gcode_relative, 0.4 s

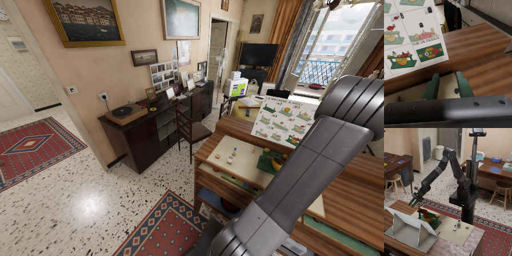R 678 -248 180, 81 -23 -54, -28 -96 -1, 34. Base. Camera -96 49 687, 68 47 -57, 57 -82 0

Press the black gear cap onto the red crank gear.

G91 G1 X4.6 Y-24.5 Z-23.1 A1.0 B7.8 C13.1 S34.0
